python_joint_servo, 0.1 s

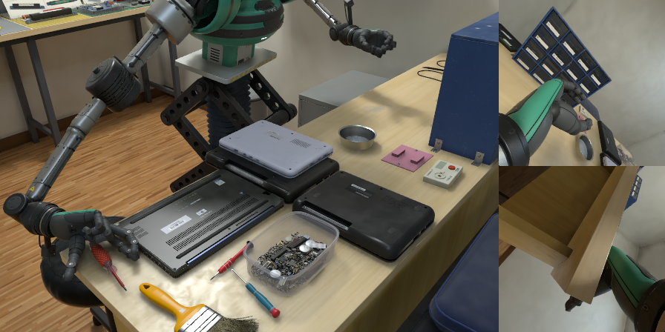R joints 158 133 -136 28 -28 89 -25, 200 -731 21, 87 -48 -10, 48 88 1, 96, tips 15 -12 123, 24 106 124, 6 106 125, -10 41 66, -21 39 59. L joints -66 59 31 137 41 22 95, 363 211 207, 37 -93 -2, -93 -36 -3, 42, tips 15 -18 124, 23 -75 126, 6 -75 125, -10 -40 66, -21 -39 60. Torso joints 229. Base. Camera 765 -1092 584, -47 72 -51, 84 54 -2
right.servo_j([2.760, 2.326, -2.365, 0.482, -0.495, 1.557, -0.441])
right.gripper.move(0.096)
right.move_thumb(0.015, -0.012, 0.123)
right.move_index(0.024, 0.106, 0.124)
right.move_middle(0.006, 0.106, 0.125)
right.move_ring(-0.010, 0.041, 0.066)
right.move_little(-0.021, 0.039, 0.059)
left.servo_j([-1.149, 1.023, 0.537, 2.396, 0.715, 0.388, 1.653])
left.gripper.move(0.042)
left.move_thumb(0.015, -0.018, 0.124)
left.move_index(0.023, -0.075, 0.126)
left.move_middle(0.006, -0.075, 0.125)
left.move_ring(-0.010, -0.040, 0.066)
left.move_little(-0.021, -0.039, 0.060)
torso.move(0.229)
base.move(0.000, 0.000, 0.000)

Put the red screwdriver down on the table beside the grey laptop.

right.servo_j([2.751, 2.329, -2.361, 0.495, -0.492, 1.552, -0.437])
right.move_middle(0.006, 0.107, 0.125)
right.move_ring(-0.010, 0.041, 0.067)
left.move_thumb(0.015, -0.018, 0.125)
left.move_ring(-0.010, -0.041, 0.066)
